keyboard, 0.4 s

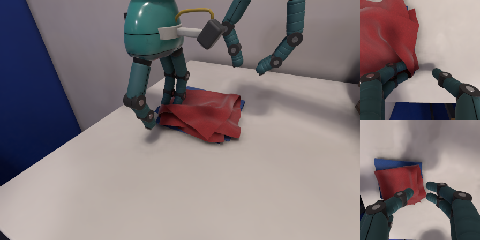R 115 82 282, -4 100 3, 90 5 -44, 22, tips 0 -20 145, 12 19 147, -12 19 147. L -31 148 237, 0 100 1, -48 1 -88, 43, tips 0 31 146, 12 -30 147, -12 -30 147. Base. Head 26 35. Camera 192, 0 58 82, 100 0 0

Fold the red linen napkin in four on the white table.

R> a34 f34 w19 k1 l2 L> f1 s1 i1 l1
